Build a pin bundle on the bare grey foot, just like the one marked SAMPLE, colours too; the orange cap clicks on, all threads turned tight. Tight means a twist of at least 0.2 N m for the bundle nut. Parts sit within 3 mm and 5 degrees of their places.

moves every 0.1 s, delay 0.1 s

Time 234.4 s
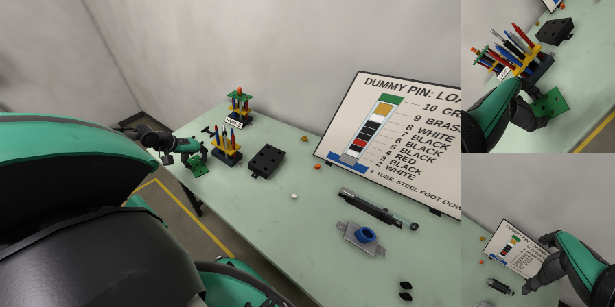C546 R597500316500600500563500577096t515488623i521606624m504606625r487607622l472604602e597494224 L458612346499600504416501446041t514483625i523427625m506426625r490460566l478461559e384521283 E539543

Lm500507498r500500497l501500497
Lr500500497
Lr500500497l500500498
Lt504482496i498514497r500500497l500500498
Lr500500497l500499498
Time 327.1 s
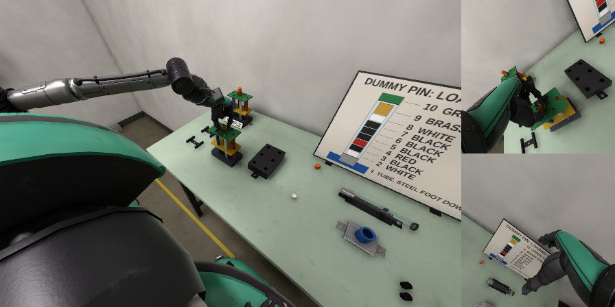C546 R597500316500600500563500577096t515488623i521606624m504606625r487607622l472604602e597494224 L488576357500600500433500426007t506469624i524438625m507455569r490460563l478459556e394522303 E539543

Lt501486498
Lt496497500i503502500
Lt495500500i504498500
Lt495501500i504497500
Lt500504500i501495500
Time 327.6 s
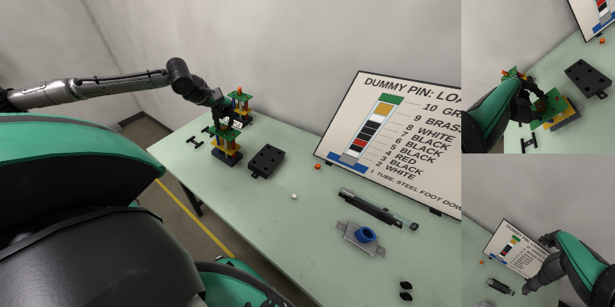C546 R597500316500600500563500577096t515488623i521606624m504606625r487607622l472604602e597494223 L488577357500600500433500426004t499467624i530440625m507455569r490460563l478459556e394522303 E539543

Lt507507500i494493500
Lt514508500i488493500
Lt514506500i486495500
Lt510501499i491500499
Lt505494499i496507499
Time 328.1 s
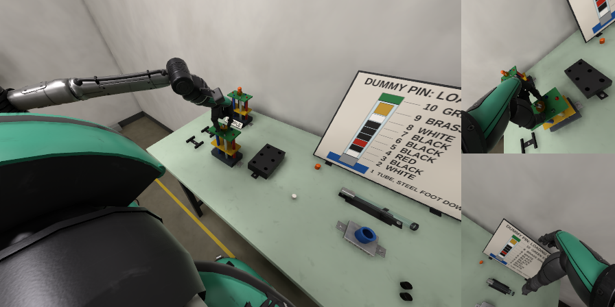C546 R597500316500600500563500577096t515488623i521606624m504606625r487607622l472604602e597494223 L488577357500600500433500426016t514475624i516432625m507455569r490460563l478459556e394522303 E539543

Lt502488498i500512498
Lt499488498i501512498
Lt498490498
Lt498490497i503511497
Lt497489497i504511497
Lt496488497i505512497
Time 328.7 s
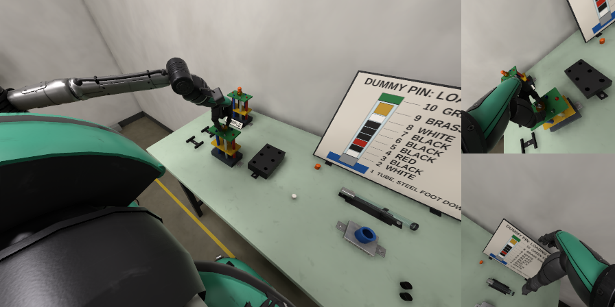C546 R597500316500600500563500577096t515488623i521606624m504606625r487607622l472604602e597494223 L488577357500600500433500426010t514471624i516435625m507455569r490460563l478459556e394522303 E539543

Lt496487498i505512497
Lt496486498i504513497
Lt497486498i503513497
Lt498486498i501513497
Lt501489498i499510497
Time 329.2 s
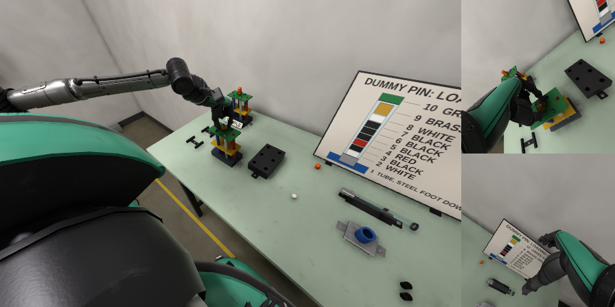C546 R597500316500600500563500577096t515488623i521606624m504606625r487607622l472604602e597494223 L488576357500600500433500426007t507468625i526439626m507455569r490460563l478459556e394522303 E539543

Lt499492499i499506498
Lt495498499i503499500
Lt493500499i505497500
Lt496502499i502494500
Lt504506499i495492500
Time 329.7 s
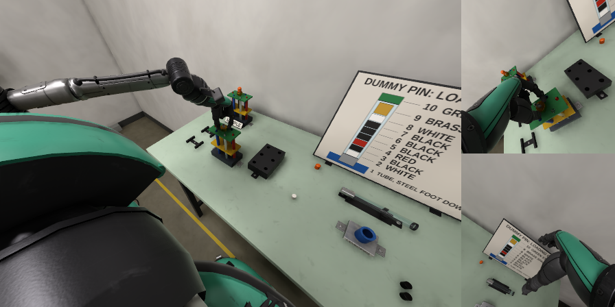C546 R597500316500600500563500577096t515488623i521606624m504606625r487607622l472604602e597494223 L488577357500600500433500426004t500467624i530441625m507455569r490460563l478459556e394522303 E539543

Lt512508500i489492500
Lt515507500i486494500
Lt498499500i501501500
Lt502500500i498500500m499501503r500500502l500501501
Lt504501500i497499500m499501505l500500502
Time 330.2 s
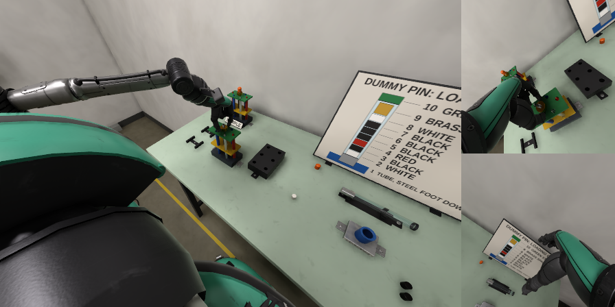C546 R597500316500600500563500577096t515488623i521606624m504606625r487607622l472604602e597494223 L488577357500600500433500426016t511475624i519431625m507455569r490460563l478459556e394522303 E539543

Lr500500502l500500502
L500495500r500500502l500500502
L500487500i498500500m500500501
L500478500l501502502
L500472499
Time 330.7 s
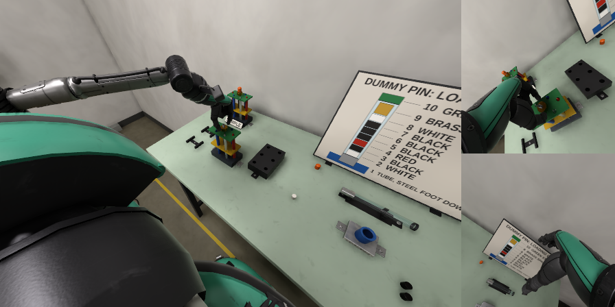C546 R597500316500600500563500577096t515488623i521606624m504606625r487607622l472604602e597494223 L488574357500600500433500426017t515476624i516430625m506457574r490460566l478460558e394522303 E539543

L500473499
L500479500
L500487500500501500500
hold
hold
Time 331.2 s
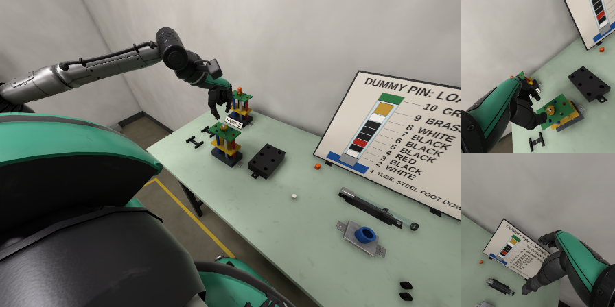C546 R597500316500600500563500577096t515488623i521606624m504606625r487607622l472604602e597494223 L488563357500600500432500426017t515476624i515430625m506457574r490460566l479461560e394522303 E539543

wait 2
Li499500500
Lt500505501i500494501m500500505
Lt500516502i501486502m499497522
Lt500524501i504478502m498475543
Lt501529498i505474499m500443544
Lt501522497i504480497m500442527
